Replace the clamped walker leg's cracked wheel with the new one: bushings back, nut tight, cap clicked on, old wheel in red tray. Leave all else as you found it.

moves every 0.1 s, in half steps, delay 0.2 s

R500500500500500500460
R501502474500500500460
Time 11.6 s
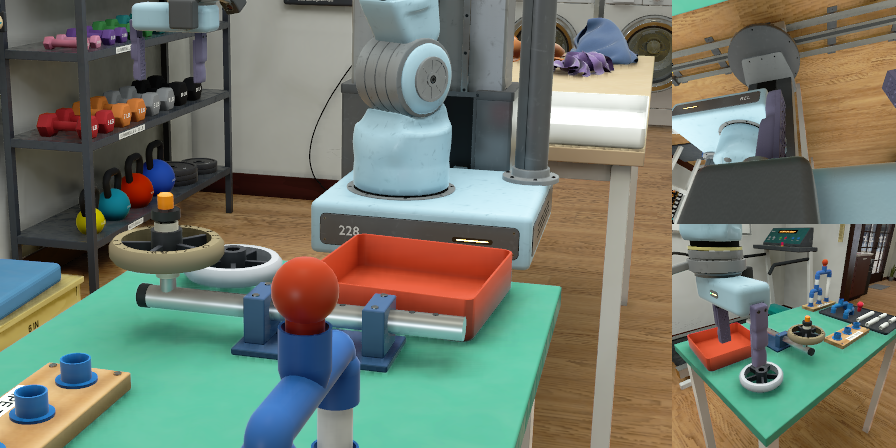C515 R456554611500600500403500526072e508461657

R503506435500502500462
R504510407
R505510402
R504508404
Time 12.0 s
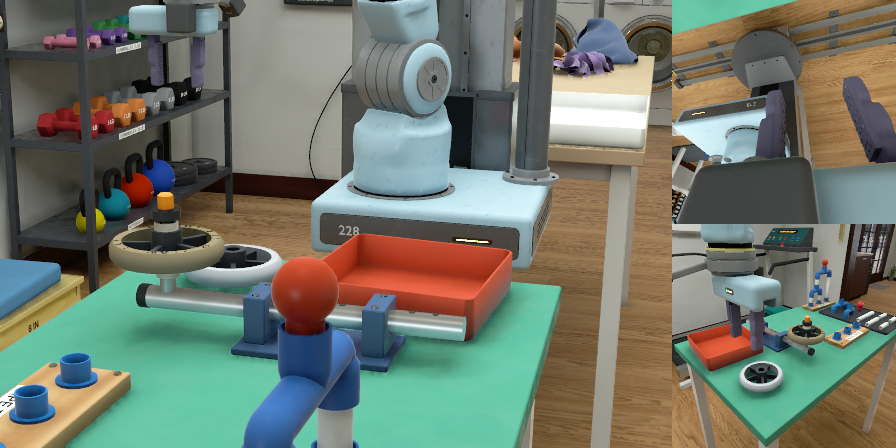C515 R457555599500600500404500527030e504463651

R503508406
R503508408
R503510408
R504508411
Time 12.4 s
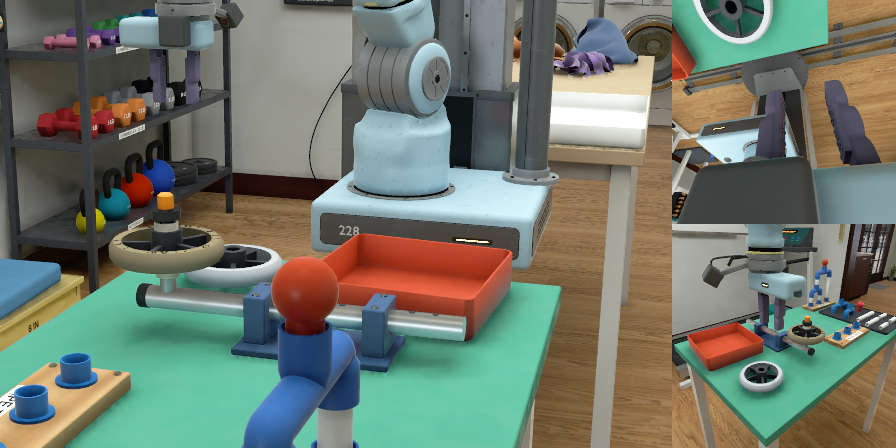C515 R458557578500600500404500527031e498468638

R504508411
R503508413
R503508416
R503508416
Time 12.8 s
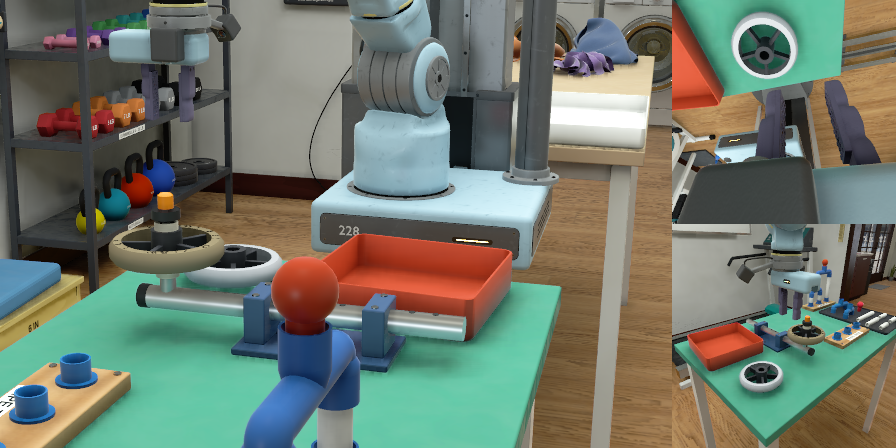C515 R459559556500600500404500527031e494476625

R503508416
R504508418500500500500
R503508420
R502512432
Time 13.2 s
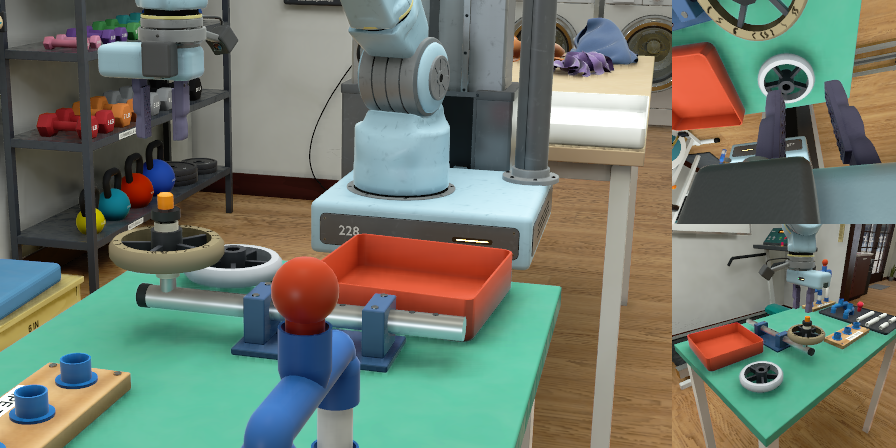C515 R460561538500600500404500527031e492486611

R503516449
R500512471
hold
hold
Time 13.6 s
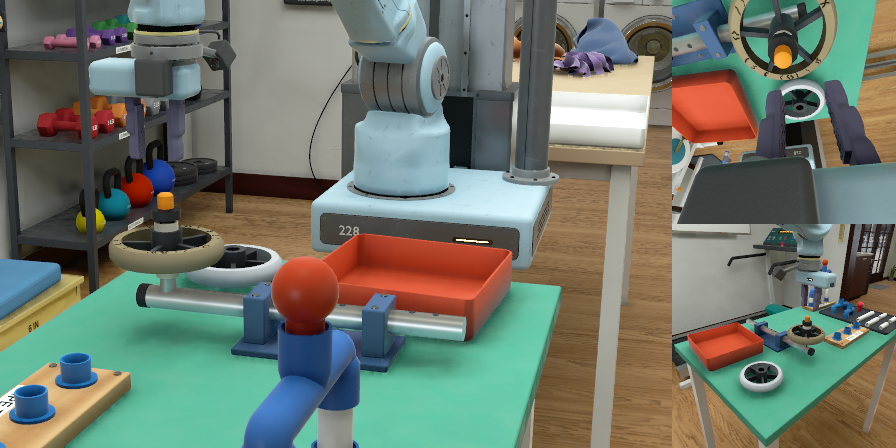C515 R460563529500600500404500527031e491495602

hold
hold
R507524493500500500495
R513546487
